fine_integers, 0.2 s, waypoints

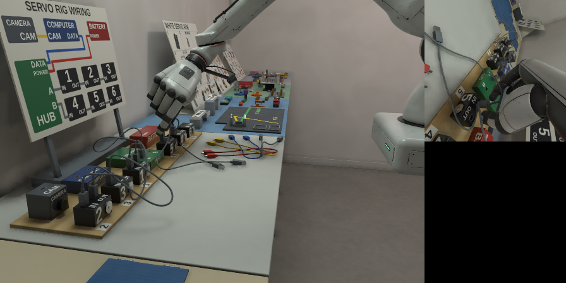R 767 2 92, 52 4 -85, -4 100 1, 7, tips 30 45 177, 30 94 178, 8 53 98, -14 52 85, -30 52 79. Base. Camera 393 976 344, 22 -94 -28, -97 -23 1
76742,200,9199,-529,25875,340,668,2977,4518,17729,2964,9378,17794,792,5254,9773,-1392,5223,8505,-2996,5219,7945,0,0,0

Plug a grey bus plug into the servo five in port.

76827,318,9370,-116,26371,462,653,2965,4544,17725,3008,9321,17754,793,5256,9771,-1399,5148,8575,-2911,5227,7943,7,0,-1
